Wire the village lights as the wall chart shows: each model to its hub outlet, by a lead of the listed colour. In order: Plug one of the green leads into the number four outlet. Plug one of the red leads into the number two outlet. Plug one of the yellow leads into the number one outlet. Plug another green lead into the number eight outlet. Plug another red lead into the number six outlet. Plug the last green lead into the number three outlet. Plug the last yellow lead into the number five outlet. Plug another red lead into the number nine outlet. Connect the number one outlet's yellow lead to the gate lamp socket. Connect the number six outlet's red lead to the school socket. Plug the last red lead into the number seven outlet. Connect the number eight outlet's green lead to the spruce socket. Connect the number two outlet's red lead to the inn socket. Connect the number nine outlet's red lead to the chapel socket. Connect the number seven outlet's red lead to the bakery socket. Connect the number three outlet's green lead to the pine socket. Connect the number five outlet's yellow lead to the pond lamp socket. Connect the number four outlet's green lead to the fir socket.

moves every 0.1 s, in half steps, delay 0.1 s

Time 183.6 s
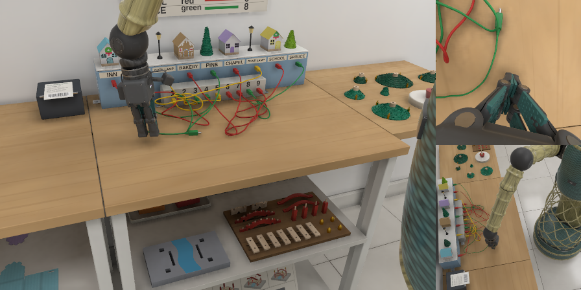C530 R456612466510599500497500400000e510454431

hold
R498500499
hold
hold
R516494512500498503518
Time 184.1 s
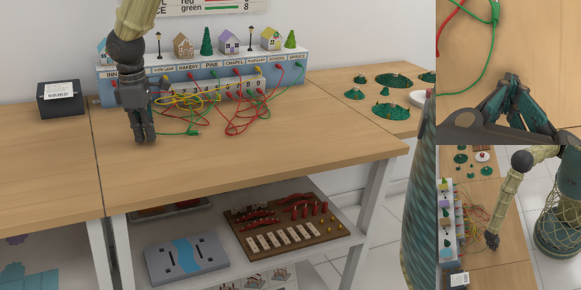C530 R455614464510599500497500400000e508457431

R533486523501496506500
R551484536500496510500
R560490540499494512500e549468559
R557500541500494510500e548478564
R547510534500496507500e536490553
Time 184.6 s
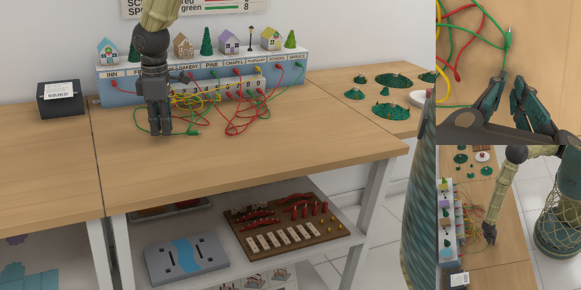C530 R466611473503600500501500400018e516450439

R529520521499498504500e517506534
R515524510
R506516502
R502504501
hold
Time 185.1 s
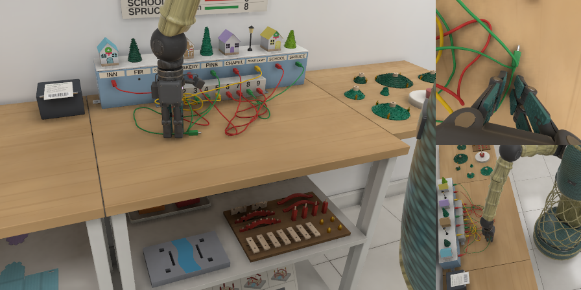C530 R472615477500600500503500400018e520451447

hold
hold
R498500499
R497502498
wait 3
R500502497500500500491
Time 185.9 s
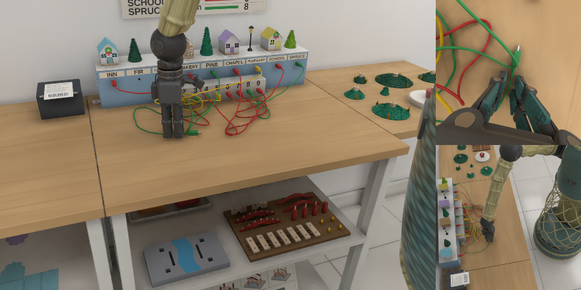C530 R472615477500600500503500400018e520451447

R500502497500500500491
R498502499500500500484
hold
hold
R502500501
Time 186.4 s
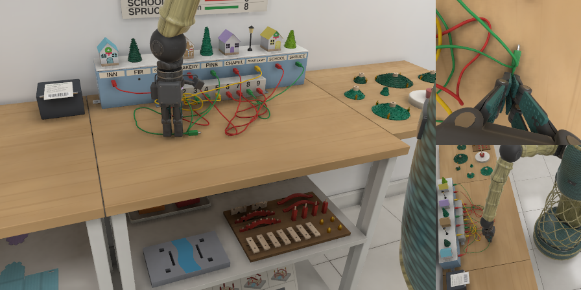C530 R471616477500600500503500400003e520451447

hold
hold
hold
R501498488
R502494477
R494494464
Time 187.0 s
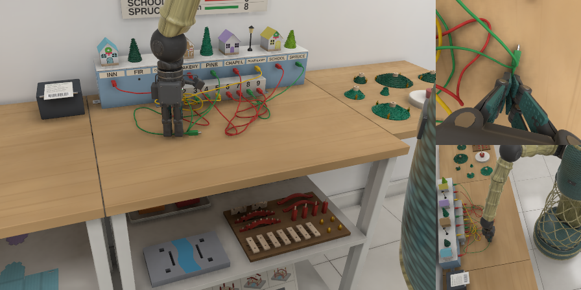C530 R472616476500600500503500400003e520451447

R485496452
R474500450
R469500454
R471502462
R477502474
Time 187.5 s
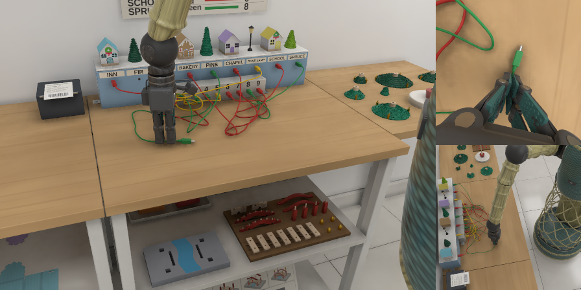C530 R467615465500600500503500400003e515450438

R486502485
hold
hold
hold
hold
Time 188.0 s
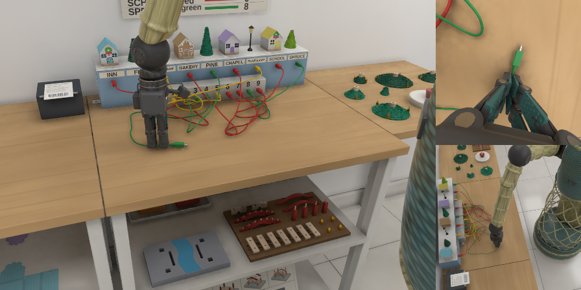C530 R464616461500600500503500400003e513451435

hold
R503498500
hold
hold
R502500501
hold
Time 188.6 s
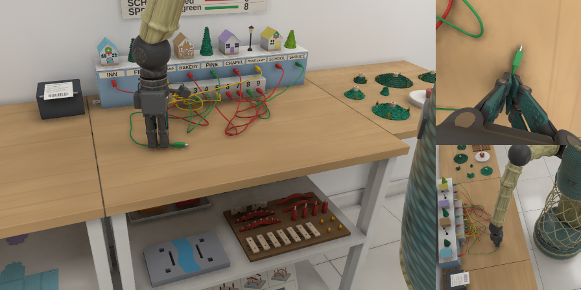C530 R464615461500600500503500400003e513450435

hold
hold
hold
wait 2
R498500499500500500523
hold
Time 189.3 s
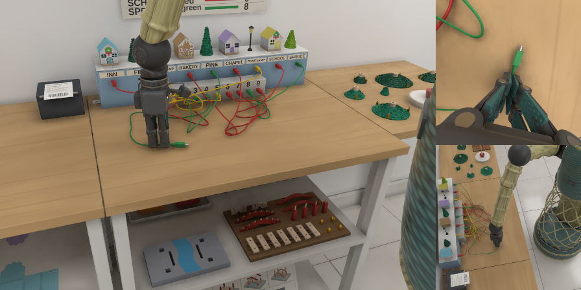C530 R464616461500600500503500400003e513450435

hold
hold
hold
hold
R521500498500494500500e511494513
R541500497500488500500e518486520
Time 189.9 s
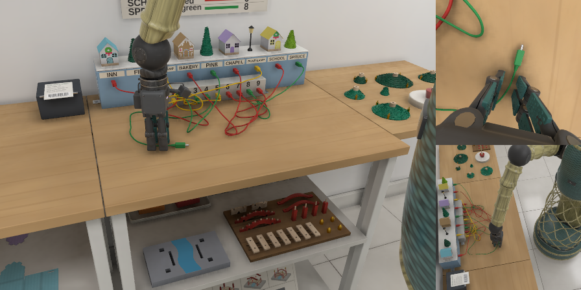C530 R464615461500600500503500400026e513450435

R547502496e517486517
R537502499
R521502498
R507502500
hold
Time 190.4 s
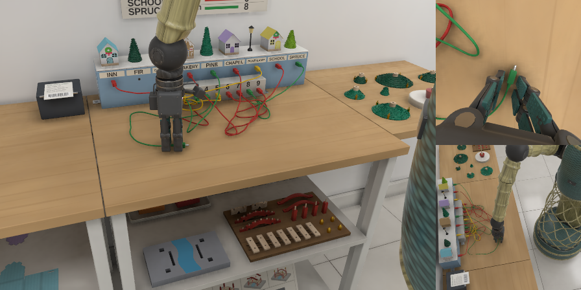C530 R473615461499600500508500400026e517447439

hold
R503502500501500498474
hold
hold
R499500502
R497500500
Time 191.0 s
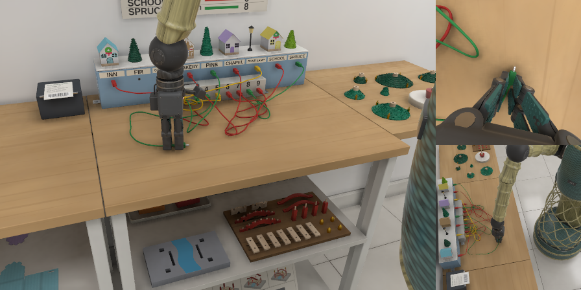C530 R473616461500600500508500400011e517447438

hold
R498490499500496500500
R497470500500492500500
R497452505500478500500
R494442513498460499500
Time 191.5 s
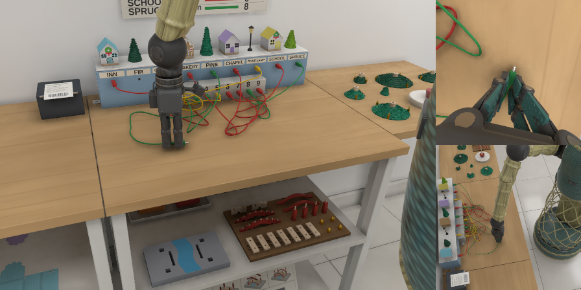C530 R473613461500600500511500401011e518445438

R485442528498440499500
R474446550498426499500e554482563
R466456564498418499500e555500581
R461466575497416500500
R459476579499416502500
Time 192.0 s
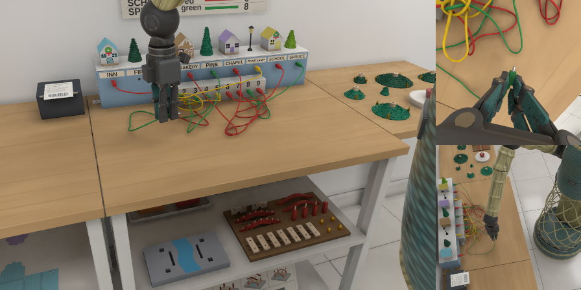C530 R468598471500600500564500423011e530439450

R458482580500416500500
R459484581500416500500e538550581
R459484581500414500500e539556579
R462490578499420502500
R466496569499428502500
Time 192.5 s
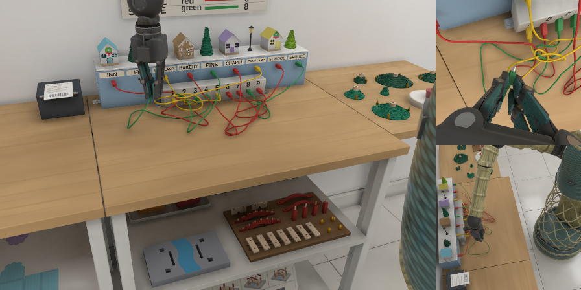C530 R456593493501600500600499492011e541451472

R469504557502444501500
R475508549502464501500
R479514539500480500500
R483516534
R488514524
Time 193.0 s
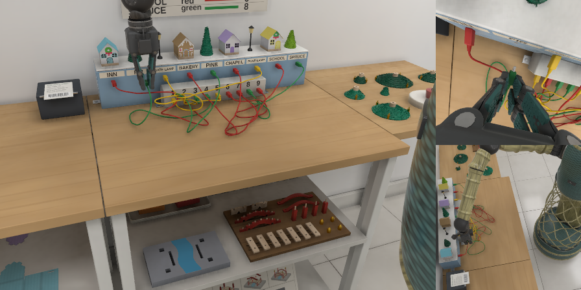C530 R449594509501600500593499536011e542465481

R494506508
hold
R500498497502500501500
hold
hold
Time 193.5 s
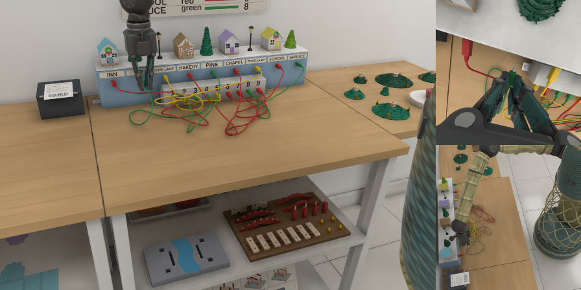C530 R447596512500600500593500537011e541468482

R493500503
R485498507e497516505
R486500512e498518506
R491500516
R493500517
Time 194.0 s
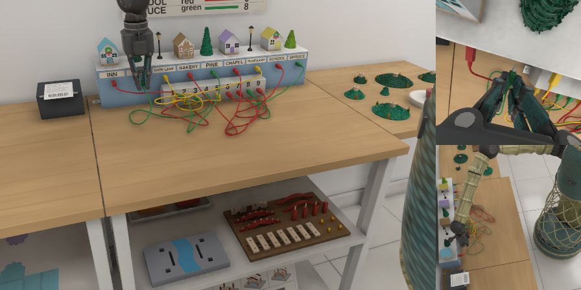C530 R445596514501600500593499537011e540471482

R493498517
R492500519
R491502523
R492502519
R495502514
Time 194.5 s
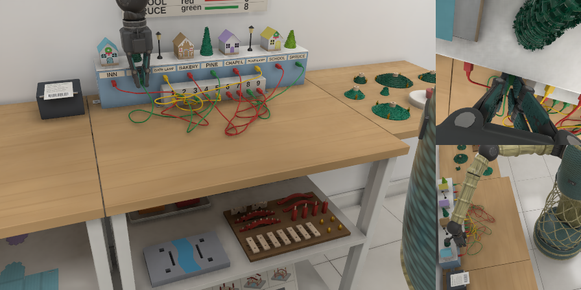C530 R444596517501600500593499536011e539474483

R499502504
R501502498
hold
hold
R501500498500500500529
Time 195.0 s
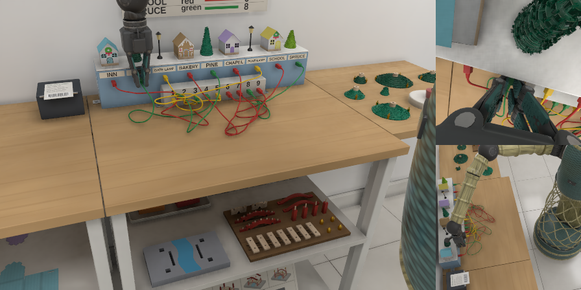C530 R443596518500600500593500537011e539473483

R500500497
hold
hold
R501496496
R503482485
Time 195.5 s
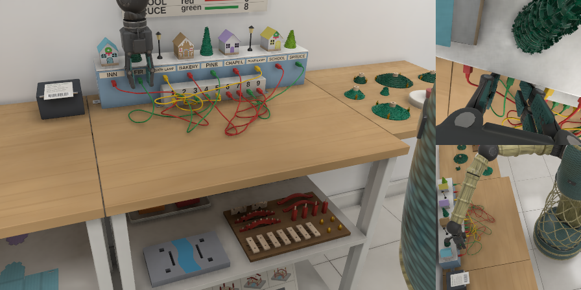C530 R443596518500600500593500537040e539474483

R507464473
R510448455
R510440438
R506448423e515440479
R501460412
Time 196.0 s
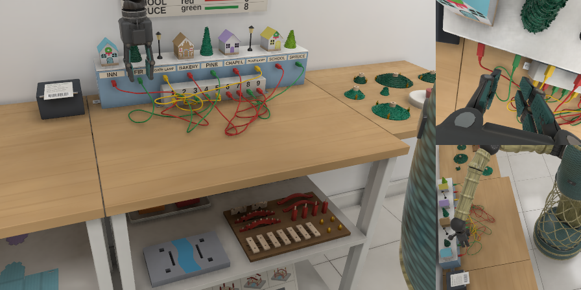C530 R445586509500600501593500537040e542462480

R496472409498500499500
R492480408
R491486413e486470468
R491488423e488476472
R495492438e490482476
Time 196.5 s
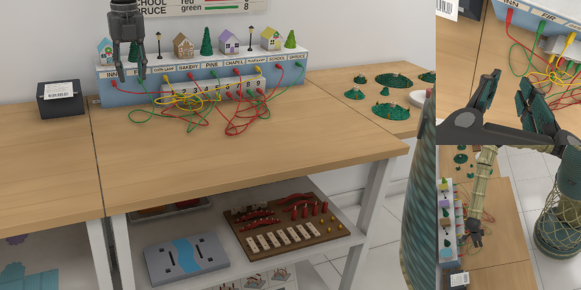C530 R444579485500600500593500537040e541450471

R495494452e491486479
R495494472e495492489
hold
hold
hold
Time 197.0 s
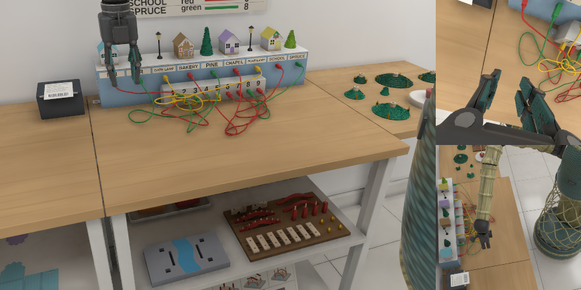C530 R443577474500600500593500537040e539446466

hold
hold
hold
hold
hold
R502500501
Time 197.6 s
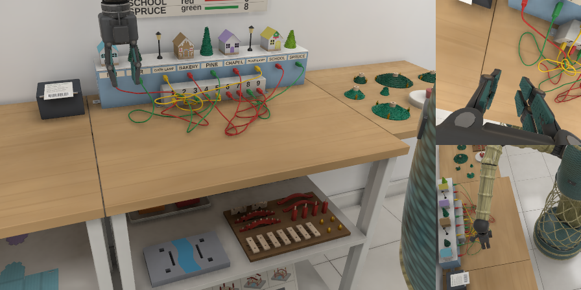C530 R443577475500600500593500537040e539447467

hold
hold
hold
hold
hold
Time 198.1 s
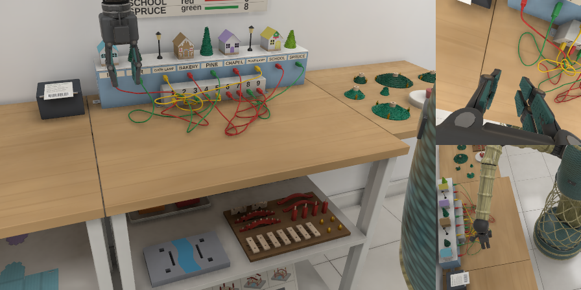C530 R443577475500600500593500537040e539447467

R500498497
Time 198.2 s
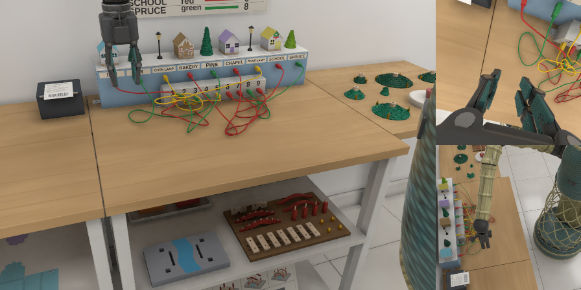C530 R443577475500600500593500537040e539447467

hold
R498500499
done
